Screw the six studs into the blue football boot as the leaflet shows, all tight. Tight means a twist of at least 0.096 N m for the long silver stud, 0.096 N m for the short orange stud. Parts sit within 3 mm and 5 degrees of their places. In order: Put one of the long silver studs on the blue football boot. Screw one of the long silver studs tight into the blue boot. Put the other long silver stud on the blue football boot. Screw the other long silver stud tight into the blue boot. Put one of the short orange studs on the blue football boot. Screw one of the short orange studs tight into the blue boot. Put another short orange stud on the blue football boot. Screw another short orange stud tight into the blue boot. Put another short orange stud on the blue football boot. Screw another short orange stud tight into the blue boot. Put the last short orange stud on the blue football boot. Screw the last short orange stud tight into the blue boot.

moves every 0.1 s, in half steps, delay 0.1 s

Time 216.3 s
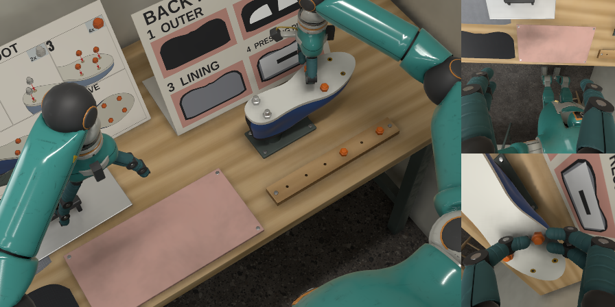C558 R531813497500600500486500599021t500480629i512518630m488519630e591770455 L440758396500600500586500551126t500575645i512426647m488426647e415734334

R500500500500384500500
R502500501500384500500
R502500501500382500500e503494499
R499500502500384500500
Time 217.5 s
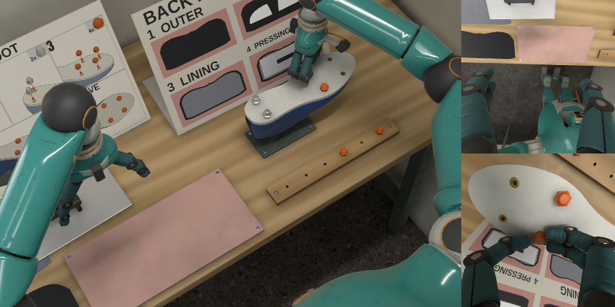C558 R531813498500600500462500407021t500480629i512518630m488519630e591769455 L440758395500600500586500551126t500575645i512426647m488426647e415734334

R500500500502392501500
R500500500500432500500
hold
hold
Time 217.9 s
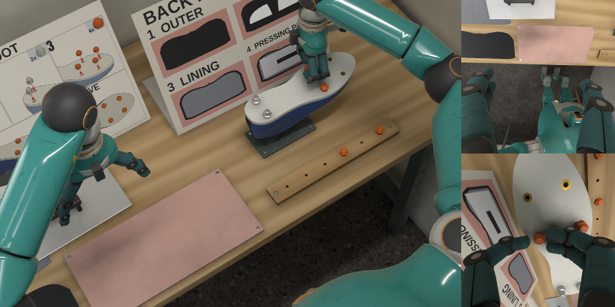C558 R531813498500600500531500405021t500480629i512518630m488519630e591769455 L440757396500600500586500551126t500575645i512426647m488426647e415734334

hold
R500498500502476501500t500504500i500496500m500496500
R500498500502458501500t500505500i500495500m500495500
R500500500500470500500i500495500m500495500
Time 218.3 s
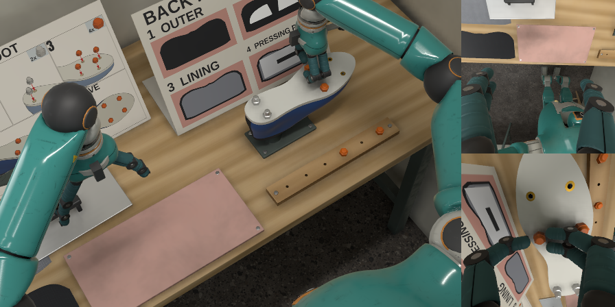C558 R531813498500600500542500409019t500481629i512518630m488518631e591769455 L440758396500600500586500551126t500575645i512426647m488426647e415734334

Rt500503500i500495500m500495500
Rt500503500i500495500m500495500
R500500500500502500500t500503500i500495500m500495500
R500500500500504500500t500503500i500499500m500494500
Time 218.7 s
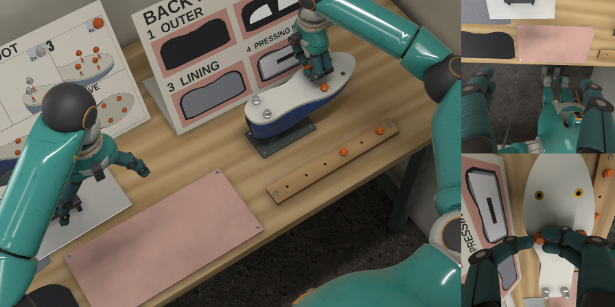C558 R531813498500600500553500415008t500486629i512511631m488512631e591769455 L440758395500600500586500551126t500575645i512426647m488426647e415734334

R500502500500506500500t500499500i500500499m500494499
R499502502500508500500m500493499
R499502502500520500500t500503498i500497498m500496497
R499502502500558500500t500508496i500493497m500493495
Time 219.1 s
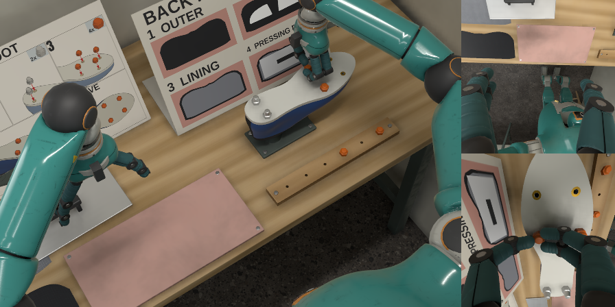C558 R531813497500600500550500413007t500486630i512511631m488510632e591769455 L440757395500600500586500551126t500575645i512426647m488426647e415734334

R501502503500596500500t500512493i500489495m500490493e499496502
R501502503498616499500t500513492i500488494m500488492
R501502503498620499500
R502502501500620500500
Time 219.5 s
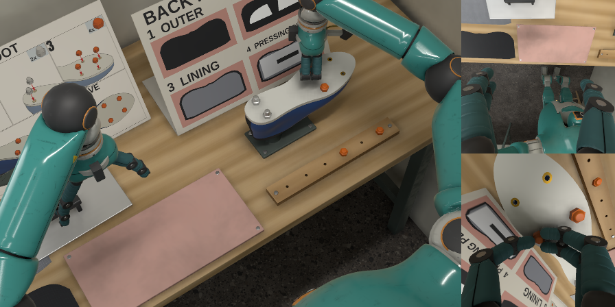C558 R531813497500600500491500400006t500487629i512511631m488510632e591769455 L440758395500600500586500551126t500575645i512426647m488426647e415735334

R500502500500618500500e500498500
R500502500498620499500
R500502500500618500500
R500502500500618500500
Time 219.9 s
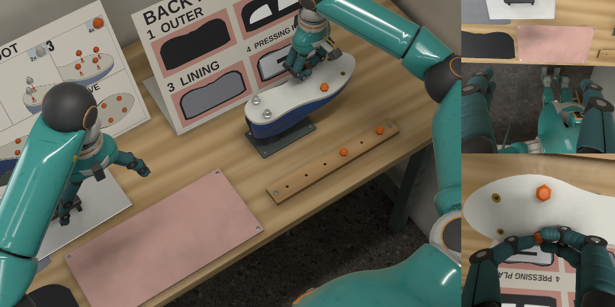C558 R531813497500600500423500436006t500487630i512511631m488510632e591769455 L440757395500600500586500551126t500575645i512426647m488426647e415734334

R500502500500618500500e502498501
R500500500500618500500
R500500500499618502500
R499500502499618502500
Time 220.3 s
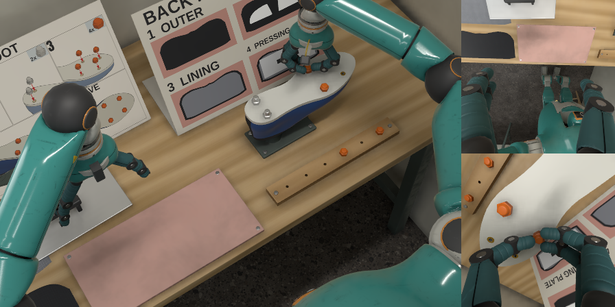C558 R531813497500600500405500530006t500487630i512511631m488510632e591769455 L440758395500600500586500551126t500575645i512426647m488426647e415735334

R499500502500620500500
R497500501500620500500e498496499
R497500501500620500500
R499500502500618500500
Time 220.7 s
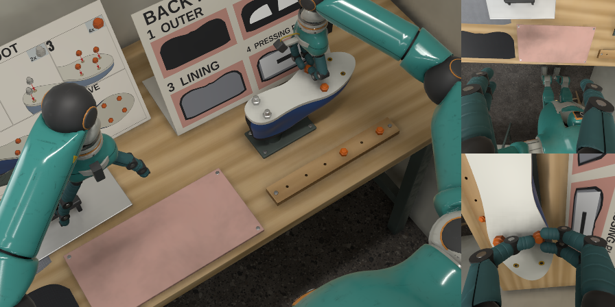C558 R531813497500600500464500593006t500487630i512511631m488510632e591770455 L440757395500600500586500551126t500575645i512426647m488426647e415734334

R499500502500618500500
R499500502500618500500
R499500502500616500500e500498500
R499500502500598500500
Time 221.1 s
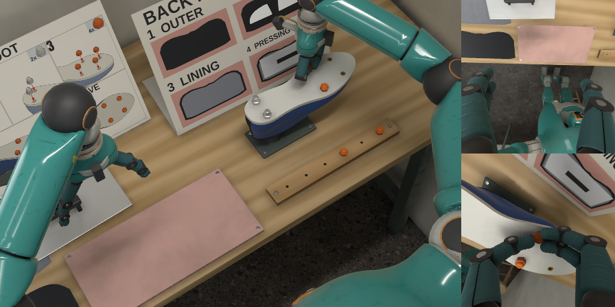C558 R531813497500600500539500592006t500487630i512511631m488510632e591770455 L440758395500600500586500551126t500575645i512426647m488426647e415734334

R499500502500576500500
R499500502500566500500
R499500502500566500500
R499500502500566500500
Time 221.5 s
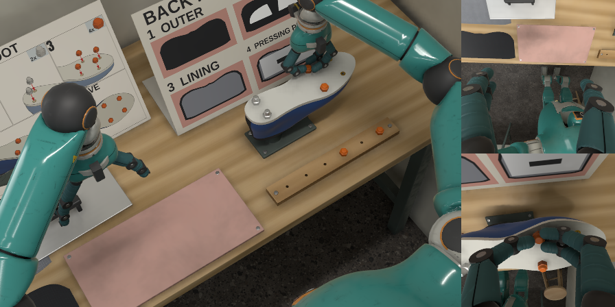C558 R531813497500600500591500542006t500487630i512510631m488511632e591770455 L440757395500600500586500551126t500575645i512426647m488426647e415734334

R502502501500562500500
R502502501500540500500
hold
Rt500513491i500494495m500484491
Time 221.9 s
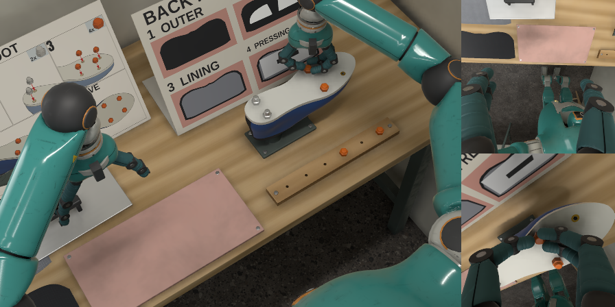C558 R531813497500600500600500502006t500487630i512507630m488513633e590771455 L440758396500600500586500551126t500575645i512426647m488426647e415734334

hold
Rt500510494i500496497m500488494
Rt500504498i500498499m500496498
Rt500499500i500501500m500501500
Rt500498500i500502500m500502500
Rt500496500i500504500m500504500
R501500498t500495500i500506500m500505500
Rt500493500i500513501m500505499e503494499
